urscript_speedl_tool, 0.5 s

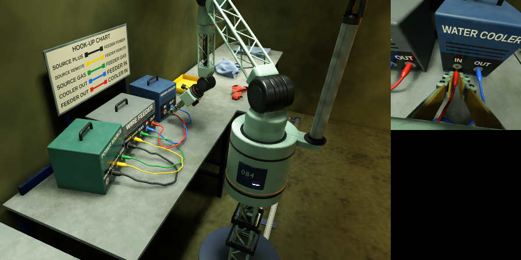R -109 926 1700, -59 74 32, 48 0 88, 16. Base. Camera 1006, 2 53 85, 100 -4 0

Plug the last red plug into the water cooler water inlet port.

speedl(in_tool([0.013, 0.000, 0.012, -0.01, 0.01, -0.01]), a=5)
rq_move(255)
set_base([0.000, 0.000, 0.000])
